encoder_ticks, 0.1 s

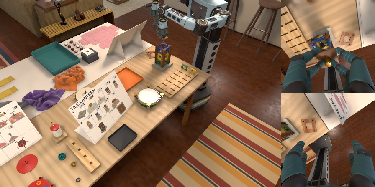R joints 91 70 -74 123 -80 104 -20, 386 -260 305, 0 0 -100, -27 -96 0, 112, tips 19 -66 131, 19 66 131, -19 66 131, -19 -66 131. L joints 92 17 -79 82 -90 102 -27, 490 30 292, 0 0 -100, -6 -100 0, 33, tips 19 25 131, 19 -25 131, -19 -14 129, -19 14 129. Torso joints 749. Base. Camera 1328 1263 1157, -32 -61 -72, -88 47 -1
3084,2845,1208,3452,1133,3231,1825,112,19,-66,131,19,66,131,-19,66,131,-19,-66,131,3097,2239,1147,2985,1030,3204,1737,33,19,25,131,19,-25,131,-19,-14,129,-19,14,129,749,0,0,2048

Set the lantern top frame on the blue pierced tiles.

3082,2846,1207,3448,1131,3229,1820,112,19,-66,132,19,66,132,-19,67,132,-19,-66,131,3097,2233,1145,2976,1029,3204,1734,33,19,25,131,19,-25,131,-19,2,121,-19,-2,121,749,-9,4,2082
